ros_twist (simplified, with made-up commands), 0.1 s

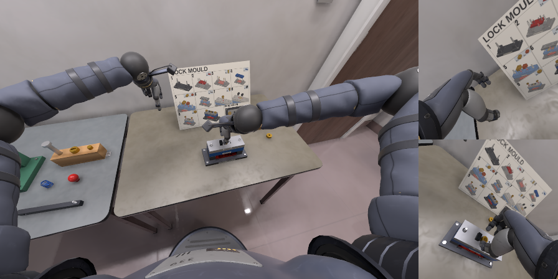R 490 -91 127, 1 2 -100, 99 13 1, 16, tips 16 26 124, 15 69 125, 6 44 69, -10 41 60, -22 40 55. L 661 179 193, 0 0 -100, -99 -17 0, 67, tips 15 -6 124, 24 -88 125, 7 -88 125, -10 -40 66, -22 -39 60. Camera 126 -5 564, 63 -5 -77, -7 -100 0

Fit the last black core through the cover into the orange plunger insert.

right_twist: {linear: {x: 0.112, y: -0.181, z: 0.017}, angular: {x: 0.00, y: 0.00, z: 0.00}}
right_gripper: {position: 0.019}
right_thumb: {thumb_x: 0.000, thumb_y: 0.000, thumb_z: 0.000}
right_index: {index_x: 0.000, index_y: 0.000, index_z: 0.000}
right_middle: {middle_x: 0.000, middle_y: 0.000, middle_z: 0.000}
right_ring: {ring_x: 0.000, ring_y: -0.006, ring_z: 0.016}
right_little: {little_x: 0.000, little_y: 0.000, little_z: 0.000}
left_twist: {linear: {x: 0.000, y: 0.000, z: 0.000}, angular: {x: 0.00, y: 0.00, z: 0.00}}
left_gripper: {position: 0.067}
left_thumb: {thumb_x: 0.000, thumb_y: 0.000, thumb_z: 0.000}
left_index: {index_x: 0.000, index_y: 0.000, index_z: 0.000}
left_middle: {middle_x: 0.000, middle_y: 0.000, middle_z: 0.000}
left_ring: {ring_x: 0.000, ring_y: 0.000, ring_z: 0.000}
left_little: {little_x: 0.000, little_y: 0.000, little_z: 0.000}
